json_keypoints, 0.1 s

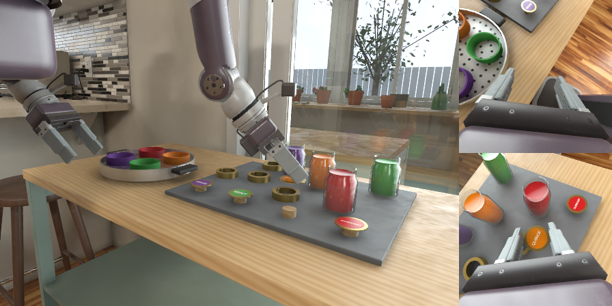R 475 -358 83, 33 -57 -75, -86 -51 1, 49. L 320 78 94, 21 -64 -73, -95 -32 1, 79. Base. Camera -83 -546 245, 83 51 -22, 52 -85 2
{"right": {"points": [435.3, -289.0, 173.2, 505.1, -339.9, 83.0, 445.7, -375.6, 83.8]}, "left": {"points": [294.4, 155.7, 182.3, 273.1, 62.5, 94.6, 366.8, 94.5, 93.7]}, "base": [0.0, 0.0, 0.000]}

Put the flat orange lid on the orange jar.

{"right": {"points": [489.2, -274.7, 215.4, 561.0, -322.2, 125.4, 505.7, -359.4, 125.6]}, "left": {"points": [294.2, 156.0, 182.4, 272.9, 62.7, 94.6, 366.7, 94.8, 93.7]}, "base": [-0.2, 0.0, 0.000]}
